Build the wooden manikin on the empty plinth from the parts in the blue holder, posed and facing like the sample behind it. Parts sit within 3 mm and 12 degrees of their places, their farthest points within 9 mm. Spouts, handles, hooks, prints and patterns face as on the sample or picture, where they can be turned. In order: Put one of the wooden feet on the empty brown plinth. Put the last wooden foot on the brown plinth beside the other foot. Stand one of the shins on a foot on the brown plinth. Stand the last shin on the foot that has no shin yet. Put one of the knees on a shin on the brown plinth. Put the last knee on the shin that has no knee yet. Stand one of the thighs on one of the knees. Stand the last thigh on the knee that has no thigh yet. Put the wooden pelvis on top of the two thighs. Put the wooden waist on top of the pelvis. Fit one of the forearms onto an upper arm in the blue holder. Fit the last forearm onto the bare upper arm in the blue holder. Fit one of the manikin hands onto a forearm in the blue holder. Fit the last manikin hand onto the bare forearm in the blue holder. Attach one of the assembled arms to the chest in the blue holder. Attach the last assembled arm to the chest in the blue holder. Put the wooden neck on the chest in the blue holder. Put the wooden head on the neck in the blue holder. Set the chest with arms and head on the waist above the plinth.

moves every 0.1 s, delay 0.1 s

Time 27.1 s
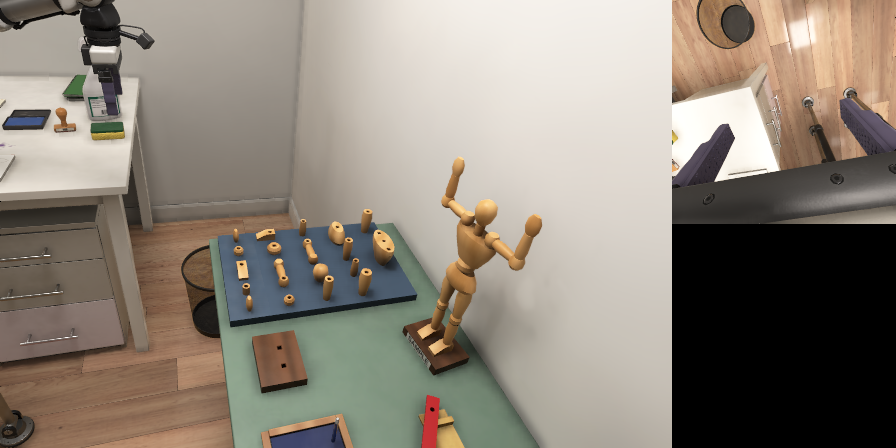C536 R384611494500600500529500404110e300584492

hold
R500497500
R500490500e500490500
R500482500e500482500
R500479500e500479500
R500482500e500481500
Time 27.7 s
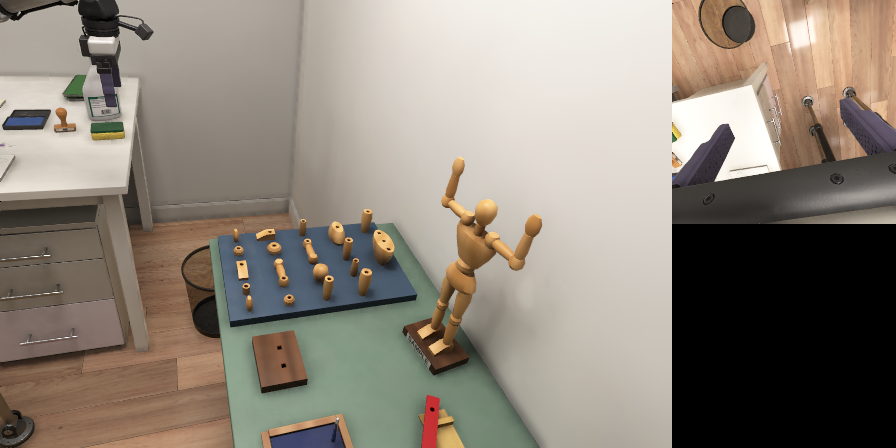C536 R384606494500600500529500404110e300580492

R500487500e500486500
hold
hold
hold
hold
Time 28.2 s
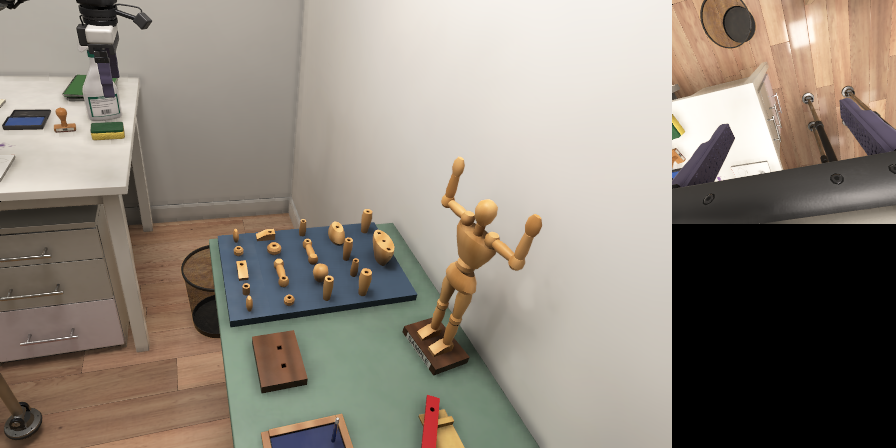C536 R384602494500600500529500404110e300574492

hold
B505499498
B516498493
B530497488
B543496483
B553494479
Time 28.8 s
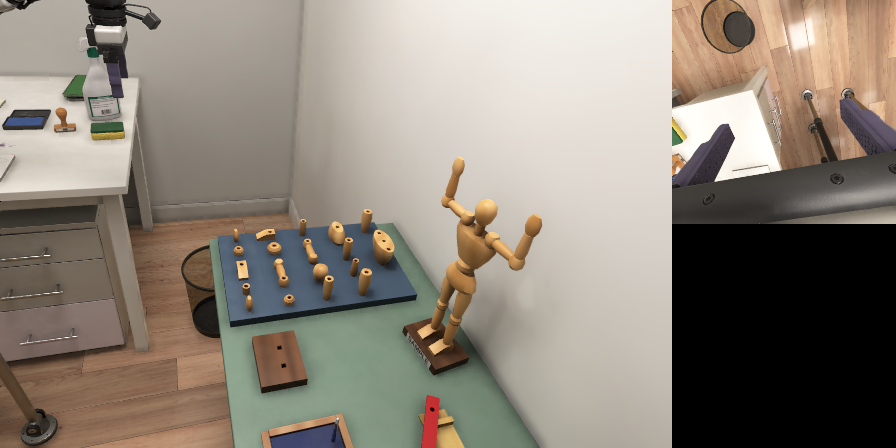C536 R389601493500600500528500404110e308574492

B559493476
B561493475
B560493475
B556493477
B549494480
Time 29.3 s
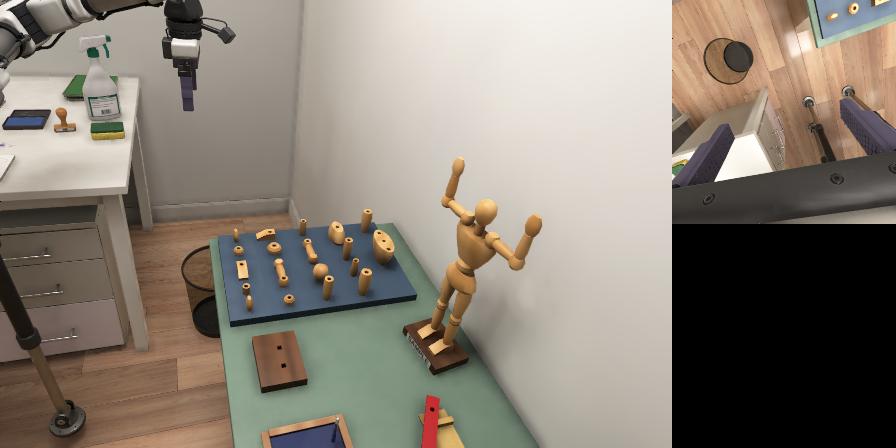C536 R432602487499600500519500402110e348574494

B539495484
B527497488
B514499494
hold
hold
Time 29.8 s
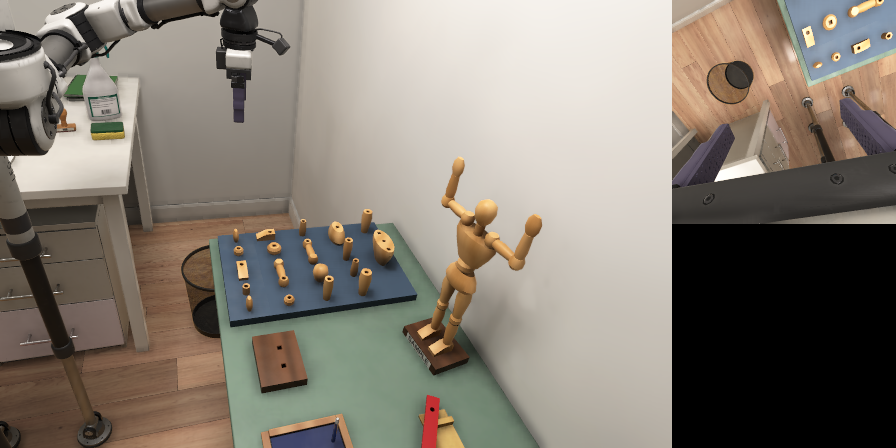C536 R456602481499600500514500401110e373574493

hold
hold
hold
hold
R500501499499499499500
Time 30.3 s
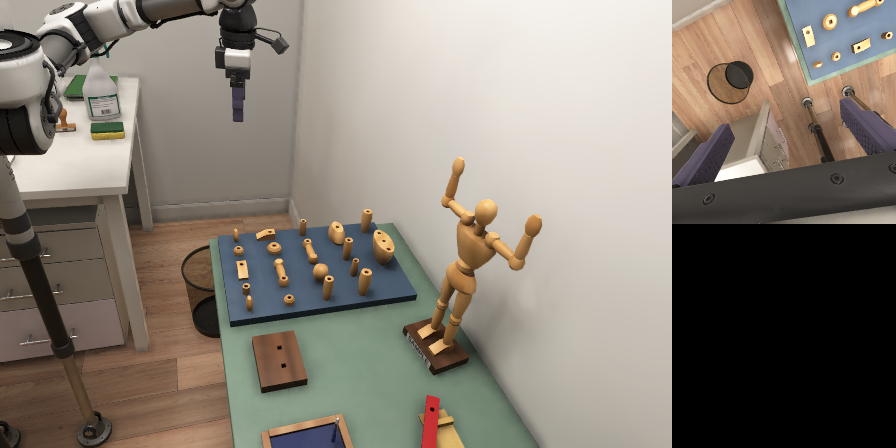C536 R455601481499600500514500401110e372574493

R505506496497496496500e494500499
R509511493494492493500e489500498
R511513491492489490500e488509498
R513514490491489489500e489521499
R514515491492488488500e488525499
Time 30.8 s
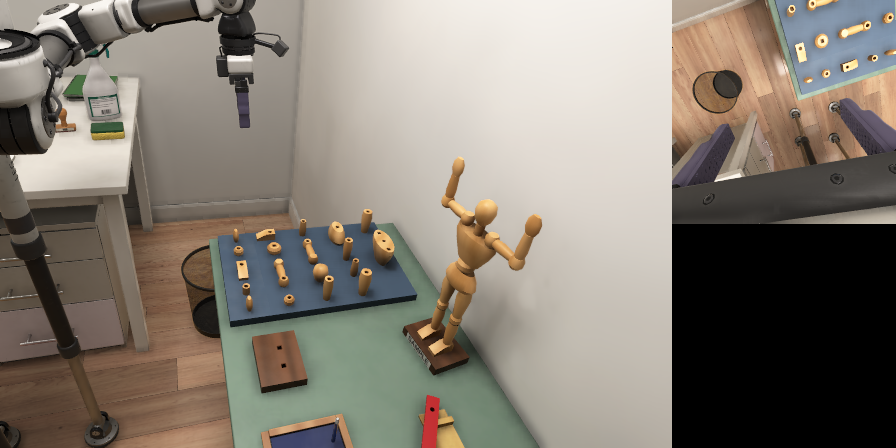C536 R459605478509599493524491403110e368576492

R514516491492488488500
R513515491492488487500
R513514491493489487500
R512513492494489488500
R511511494495491490500
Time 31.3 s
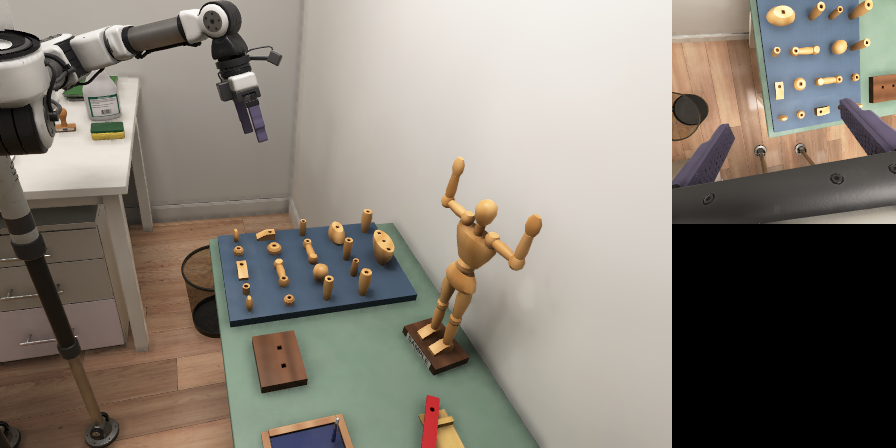C536 R466614473534592483540469413110e362591490

R506507497498495494500
hold
hold
hold
hold
R501509498501501503460
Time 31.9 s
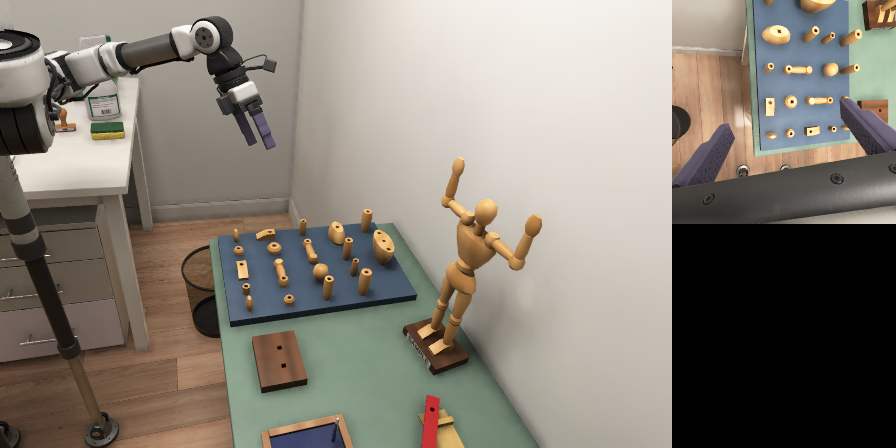C536 R469617472544588483543462418110e359597489

R503520497502503505460
R505533495503505508460
R506543494505506511500
R506548493507507513500
R506549493507507513500
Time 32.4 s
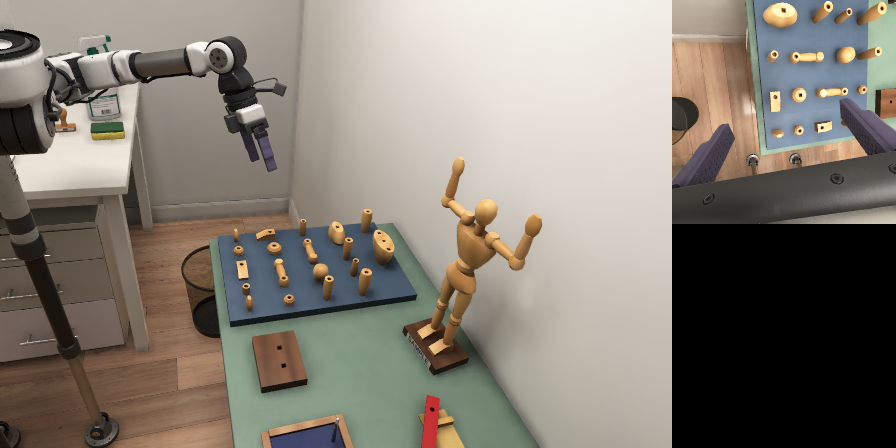C536 R471630470533593485542471414110e365598490

R506549493507507513500
R506548493507507513500
R506545494507507512460e534506502
R506540495507506510460
R505530496505505507460
